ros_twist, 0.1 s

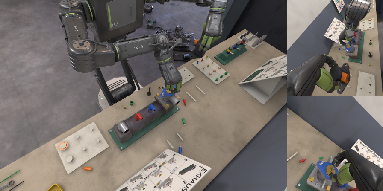R 521 9 218, 7 1 -100, 100 0 7, 26, tips 15 26 124, 23 67 125, 6 68 125, -10 41 64, -22 40 58. L 462 226 333, 0 1 -100, -71 70 0, 44, tips 15 -15 124, 24 -75 125, 6 -75 125, -10 -43 56, -22 -42 51. Base. Camera 769 -378 821, -40 35 -85, 58 81 6

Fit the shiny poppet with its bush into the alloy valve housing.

right_twist: {linear: {x: 0.001, y: -0.003, z: 0.067}, angular: {x: -0.11, y: 0.24, z: 0.01}}
right_gripper: {position: 0.027}
right_thumb: {thumb_x: 0.000, thumb_y: 0.000, thumb_z: 0.000}
right_index: {index_x: 0.000, index_y: 0.000, index_z: 0.000}
right_middle: {middle_x: 0.000, middle_y: 0.000, middle_z: 0.000}
right_ring: {ring_x: 0.000, ring_y: 0.000, ring_z: 0.011}
right_little: {little_x: 0.000, little_y: 0.000, little_z: 0.000}
left_twist: {linear: {x: 0.000, y: 0.000, z: 0.000}, angular: {x: 0.00, y: 0.00, z: 0.00}}
left_gripper: {position: 0.030}
left_thumb: {thumb_x: 0.000, thumb_y: 0.000, thumb_z: 0.000}
left_index: {index_x: 0.000, index_y: 0.000, index_z: 0.000}
left_middle: {middle_x: 0.000, middle_y: 0.000, middle_z: 0.000}
left_ring: {ring_x: 0.000, ring_y: 0.000, ring_z: 0.000}
left_little: {little_x: 0.000, little_y: 0.000, little_z: 0.000}
cmd_vel: {linear: {x: 0.000, y: 0.000}, angular: {z: 0.00}}
